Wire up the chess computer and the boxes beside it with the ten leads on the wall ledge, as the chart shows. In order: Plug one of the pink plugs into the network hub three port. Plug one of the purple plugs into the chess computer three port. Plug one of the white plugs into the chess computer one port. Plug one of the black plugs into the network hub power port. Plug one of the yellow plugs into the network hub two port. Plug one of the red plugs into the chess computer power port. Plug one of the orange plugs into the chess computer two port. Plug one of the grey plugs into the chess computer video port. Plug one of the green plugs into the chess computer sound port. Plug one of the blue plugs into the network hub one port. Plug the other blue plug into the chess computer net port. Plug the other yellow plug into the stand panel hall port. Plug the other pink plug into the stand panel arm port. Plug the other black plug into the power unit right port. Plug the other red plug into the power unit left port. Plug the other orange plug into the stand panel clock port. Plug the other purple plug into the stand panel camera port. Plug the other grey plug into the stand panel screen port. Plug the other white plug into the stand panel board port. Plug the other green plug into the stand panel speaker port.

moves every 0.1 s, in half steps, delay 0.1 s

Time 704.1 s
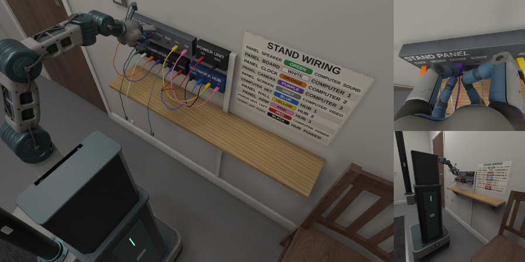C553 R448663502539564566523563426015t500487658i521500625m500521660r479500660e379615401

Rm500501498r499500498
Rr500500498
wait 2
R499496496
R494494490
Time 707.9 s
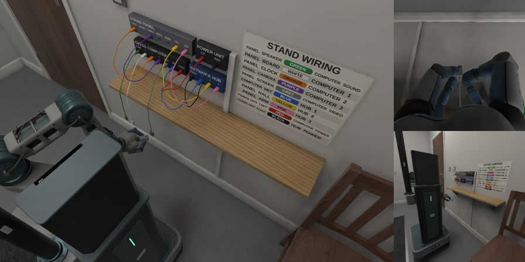C553 R433775448543567560470447580017t500487658i521500625m500522658r478500658e402661398

hold
hold
hold
R505500506496500501500
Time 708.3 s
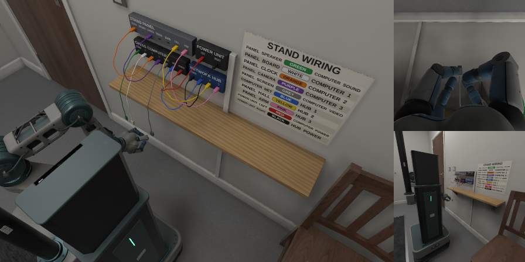C553 R433775448543567560470447580017t500487658i521500625m500522658r478500658e402661398

R510500515493500504500e509486524
R519500529486500509500e515476540
R524500535482500513500e509472545
R525500536483500511500
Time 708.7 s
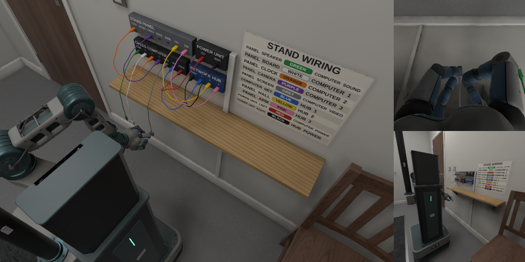C553 R437776453539575554473453584017t500487658i521500625m500522658r478500658e403657406

R523498533486500509500
R520502527492500506500
R515502521495500504500
R509502514
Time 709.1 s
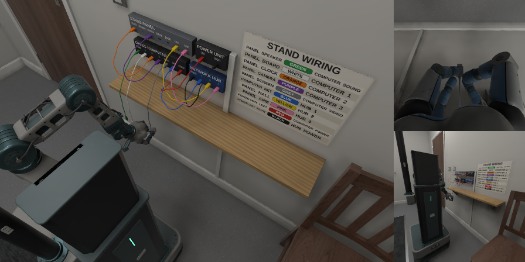C553 R441776458535580549475458587017t500487658i521500625m500522658r478500658e404656411

R505500509
hold
R501500502
hold
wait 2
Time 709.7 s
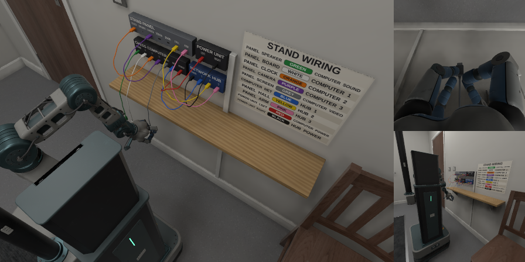C553 R442776460535580549475458587017t500487658i521500625m500522658r478500658e404656411

Rm500494500r506500500
hold
Rm500494500r506500500
Rm500494500r506500500
Rm500493499r507500499
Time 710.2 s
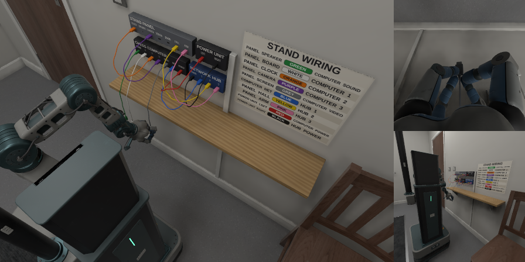C553 R442776460535580549475458587011t500487658i521500625m500517658r484500658e404656411

Rm500493499r507500499
Rm500493499r508500498
Rm500492498r509500498
Rm500491497r509500497
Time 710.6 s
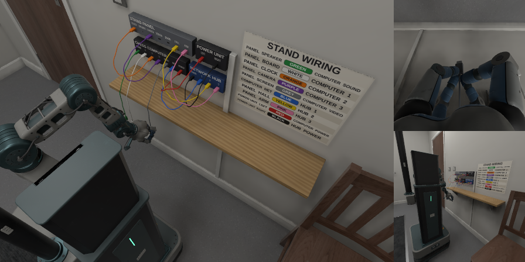C553 R442776460535580549475458587008t500487658i521500625m500514660r486500659e404656411

hold
hold
R497500497
R495496494
R491484486503500497500
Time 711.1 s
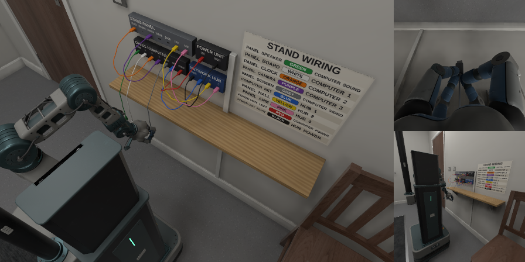C553 R441776459535580549475458587008t500487658i521500625m500513660r487500660e404655411

R487468482505500496500
R481448474507500496500
R479432468510502494500
R477412467515506496500
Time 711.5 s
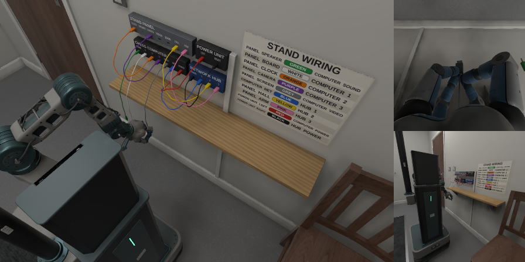C553 R438768455537577552474455585008t500487658i521500625m500513660r487500660e400647404

R477396472518512500500
R479386481522520508500
R482384491525528518500
R487380500529538528500
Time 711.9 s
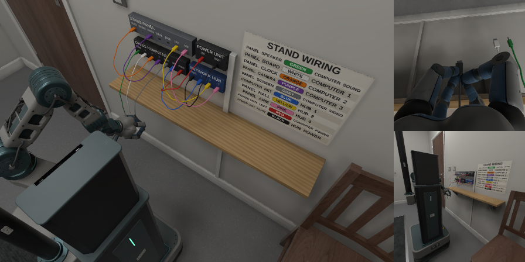C553 R433745450542570558485442580008t500487658i521500625m500513660r487500660e389629393

R492378509532544536500
R496378517535550541500
R501380523537554547500
R505382527539558553500
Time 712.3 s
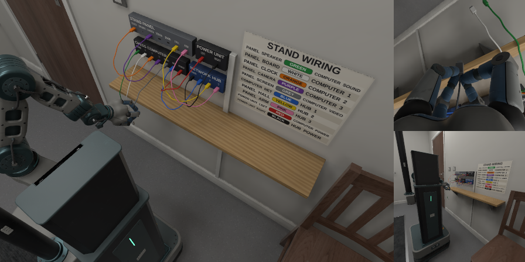C553 R432719452544567560528427562008t500487658i521500625m500513660r487500660e373614384

R508384532542560556500
R513386534543564558500
R517388536544566559500
R520390536544564559500
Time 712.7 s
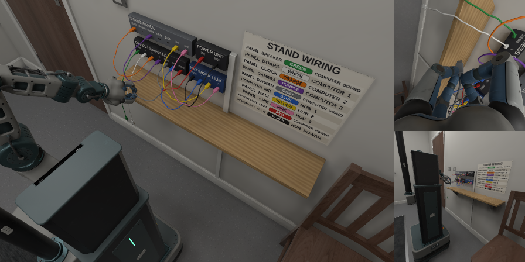C553 R434694458544566561576436515008t500487658i521500625m500513660r487500660e361610378

R520396536544562559500
R521410535544560559500
R522424536546558561500
R525444539546556561500
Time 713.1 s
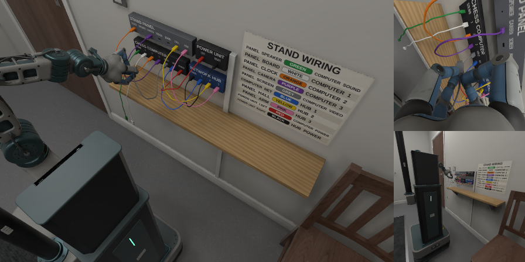C553 R438674465543565562589479460008t500487658i521500625m500513660r487500660e360610379

R528464539544554562500
R529482541543550563500
R530492542541546562500
R532496541539542559500
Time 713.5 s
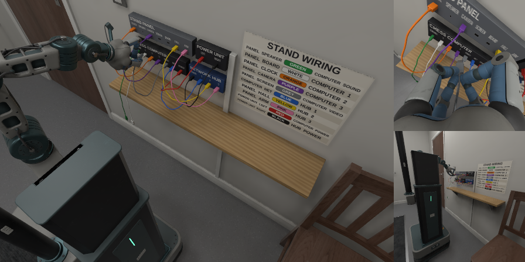C553 R444667474539563567564534431008t500487658i521500625m500513660r487500660e368610385

R530494542533538556500
R531492540526530546500
R528490537518522534500
R523488530512514521500
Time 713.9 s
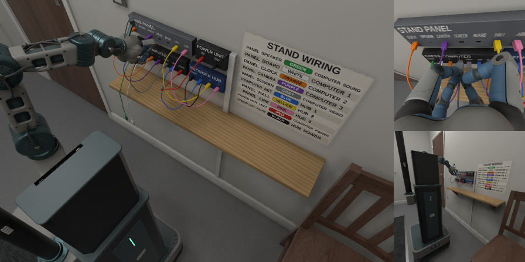C553 R450665483533562571526566430008t500487658i521500625m500513660r487500660e377611392

R517488527509508511500
R511490519
R509492511
hold
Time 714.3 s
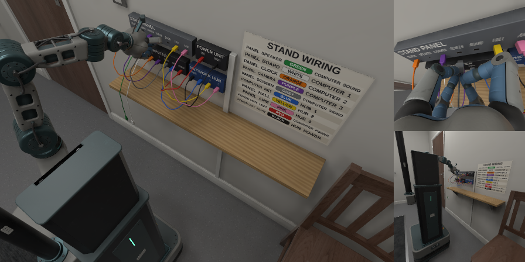C553 R454663488532561572517572432008t500487658i521500625m500513660r487500660e381612395

hold
hold
R500500500
hold
